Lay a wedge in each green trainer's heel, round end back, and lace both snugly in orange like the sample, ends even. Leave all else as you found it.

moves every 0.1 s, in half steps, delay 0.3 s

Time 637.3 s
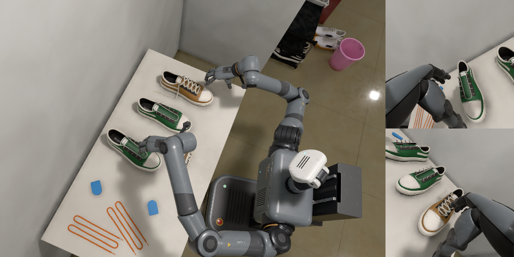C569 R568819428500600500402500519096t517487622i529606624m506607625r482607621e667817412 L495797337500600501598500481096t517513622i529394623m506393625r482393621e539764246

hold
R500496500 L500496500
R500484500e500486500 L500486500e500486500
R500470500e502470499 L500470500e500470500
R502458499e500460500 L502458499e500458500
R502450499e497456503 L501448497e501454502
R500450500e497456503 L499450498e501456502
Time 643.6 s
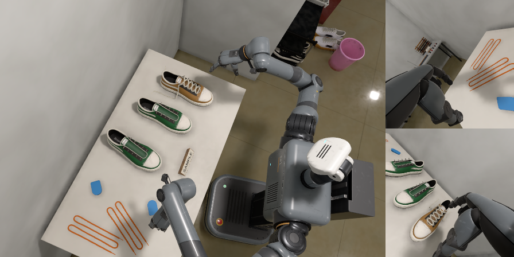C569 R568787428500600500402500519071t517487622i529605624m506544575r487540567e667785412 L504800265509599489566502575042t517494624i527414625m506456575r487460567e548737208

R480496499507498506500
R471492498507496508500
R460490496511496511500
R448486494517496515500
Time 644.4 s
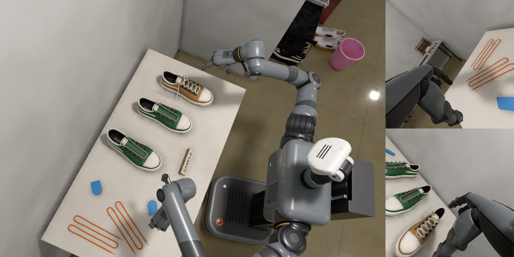C569 R554783427488598513402486514071t517487622i529605624m506544575r487540567e662782415 L504800265509599489566502575042t517494624i527414625m506456575r487460567e548737208

R417462453532478533500e472478515
R414458439533472535500e468476517
R415456426535464536500e465476516
R422454414538458537500e460478513
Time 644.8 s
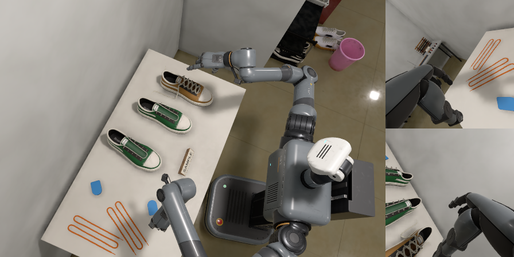C569 R536775421466589530406466496071t517487622i529605624m506544575r487540567e656777419 L504800265509599489566502575042t517494624i527414625m506456575r487460567e548737208

R430450403539454541500e459482511
R438446395542450542500e457488510 L500500500
R446444394543448544500e449496507
R455442400543448544500
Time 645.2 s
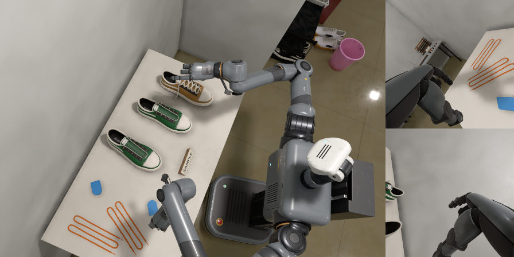C569 R517764403435566538424450458071t517487622i529605624m506544575r487540567e648771422 L504800265509599489566502575042t517494624i527414625m506456575r487460567e548737208

R462442407541452544500
R469442409541456544500
R478446404543456544500
R486452396545456545500
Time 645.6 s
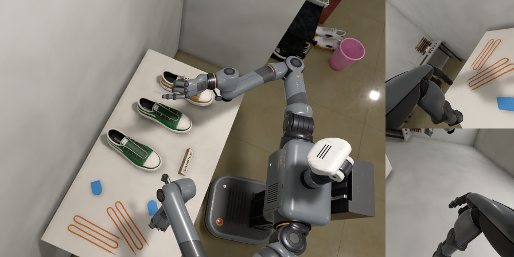C569 R506751381408530525462452421071t517487622i529605624m506544575r487540567e636772424 L504800265509599489566502575042t517494624i527414625m506456575r487460567e548737208

R493460389545454545500
R503470385547452544500e428492491
R512482382552452544500e427484490
R518500381553452544500
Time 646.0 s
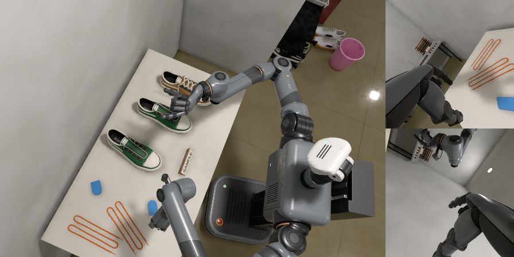C569 R502738355401491493508482402071t517487622i529605624m506544575r487540567e622771423 L504800265509599489566502575042t517494624i527414625m506456575r487460567e548737208

R526510385553450544500
R533522391557450542500
R537536402558450540500e439452481
R538548416558452538500e443446479
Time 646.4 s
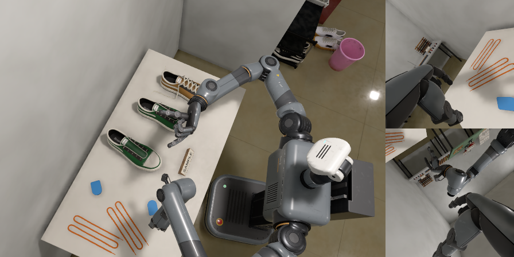C569 R505737331414473457537523410071t517487622i529605624m506544575r487540567e607767421 L504800265509599489566502575042t517494624i527414625m506456575r487460567e548738208

R538556432558452533500e448446477
R536562450559452531500e451448474
R531566469560454526500e458444474
R527566485559458524500e463440471
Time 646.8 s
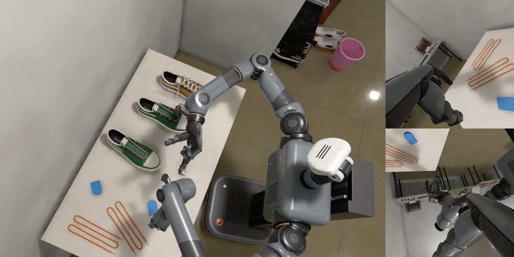C569 R514748311444480420551568447071t517487622i529605624m506544575r487540567e595757416 L504800265509599489566502575042t517494624i527414625m506456575r487460567e548737208

R522562500557462521500e469440471
R517556515556464517500e473442470
R510548531555466515500e480442471
R505542541552470512500e485444472
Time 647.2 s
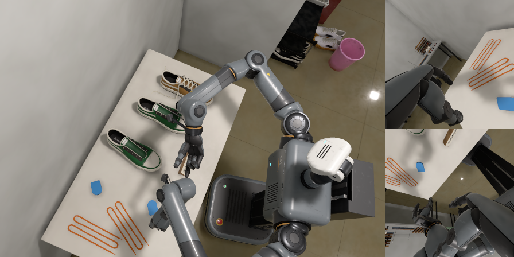C569 R522765306477516404543590505071t517487622i529605624m506544575r487540567e587745411 L504800265509599489566502575042t517494624i527414625m506456575r487460567e548737208

R503532546549476509500e490448474
R500522549545480506500e492452475
R498514550543482505500e495456476
R498508550537486503500e496462478
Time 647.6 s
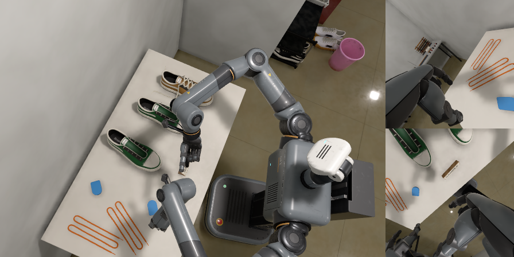C569 R523774315492547412532585542071t517487622i529605624m506544575r487540567e584733405 L504800265509599489566502575042t517494624i527414625m506456575r487460567e548737208

R497504546535488501500e499466481
R495500543530492501500e500470483
R497496536524494501500e501476487
R498494529520494501500e502480489
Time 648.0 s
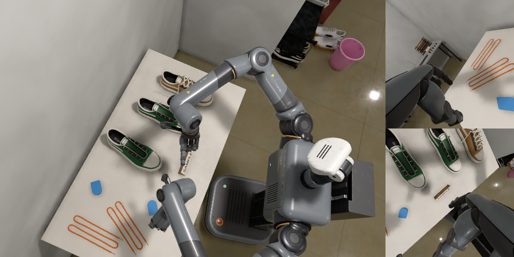C569 R523777326500570429523569568071t517487622i529605624m506544575r487540567e584725401 L504800265509599489566502575042t517494624i527414625m506456575r487460567e548737208

R500496522514496499500e501486491
R499498515508498499500e502492495
R500498506504500500500
hold
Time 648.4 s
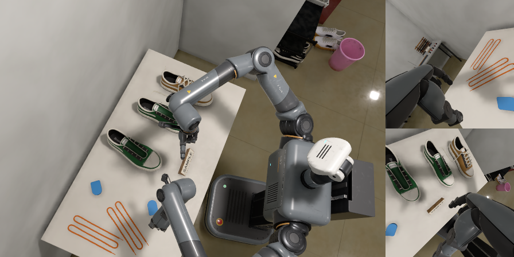C569 R523777333503580440520558579071t517487622i529605624m506544575r487540567e584721399 L504800265509599489566502575042t517494624i527414625m506456575r487460567e548737208

hold
hold
B501500504
B504500514
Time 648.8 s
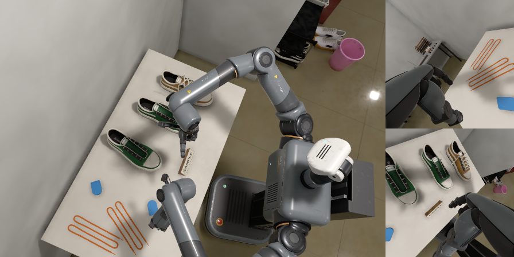C569 R523776334503581442520557580071t517487622i529605624m506544575r487540567e585720398 L504800265509599489566502575042t517494624i527414625m506456575r487460567e548737208

B507500530
R496500495 L499502496 B511500547
B514501559
L497502493 B517501567
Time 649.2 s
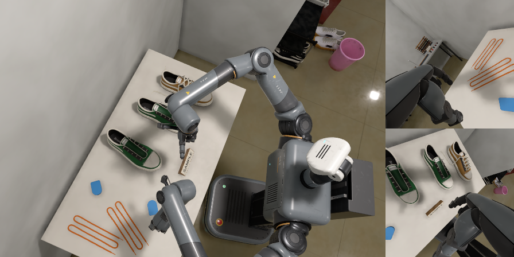C569 R519776329506581442516557581071t517487622i529605624m506544575r487540567e579720396 L504800258510599489562502579042t517494624i527414625m506456575r487460567e550737205

R499500496 B518501570
B518501571
B517501569
B515501562
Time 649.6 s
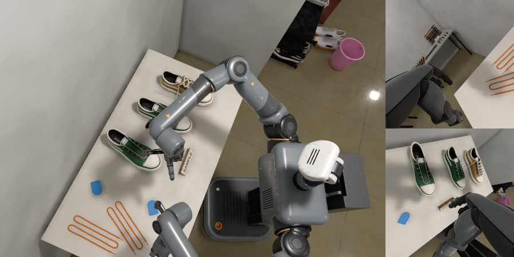C569 R508776306516581444501557582071t517487622i529605624m506544575r487540567e553720383 L505800235511599492547502588042t517494624i527414625m506456575r487460567e562737190

B513501552
B510501539
L501498504 B506500523
R500498506 L500498506 B503500507
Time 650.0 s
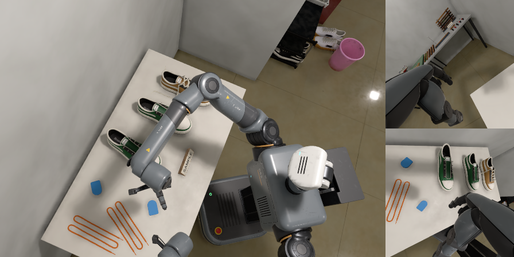C569 R501776282527581448486556581071t517487622i529605624m506544575r487540567e531720365 L512800211513599494530502596042t517494624i527414625m506456575r487460567e576737177

R501498508 B508500497
B519500492
B532500488
B543500484
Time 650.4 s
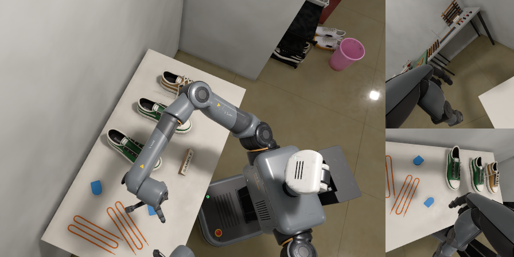C569 R500776276529581449482556581071t517487622i529605624m506544575r487540567e526720361 L514800206513599495526502597042t517494624i527414625m506456575r487460567e578738175

B551499481
L494502500 B557499479
R500500504 B560499479
B559499481
